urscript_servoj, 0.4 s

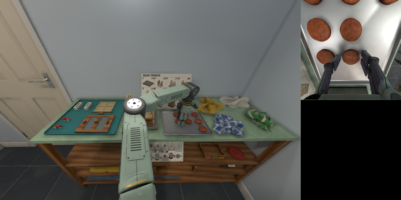R joints -15 100 92 79 83 96 27, 766 -222 28, 0 12 -99, -100 2 0, 57. Torso joints 611. Base. Camera 245 -2 541, 84 -2 -55, -2 -100 0
servoj([-0.2623, 1.7390, 1.6088, 1.3869, 1.4505, 1.6733, 0.4678])
rq_move(133)
set_torso([0.611])
set_base([0.000, 0.000, 0.0000])

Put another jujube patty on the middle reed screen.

rq_move(159)
